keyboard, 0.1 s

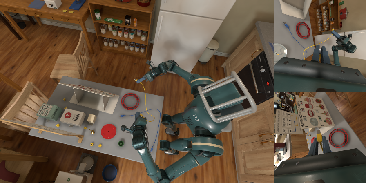R 42 852 556, -77 62 -13, 34 57 75, 15. L 31 806 278, -3 51 86, 45 -76 47, 7. Base. Camera 1151, 3 88 48, 100 -4 0

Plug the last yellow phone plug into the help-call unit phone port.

R> r5 x15 L> r6 x7
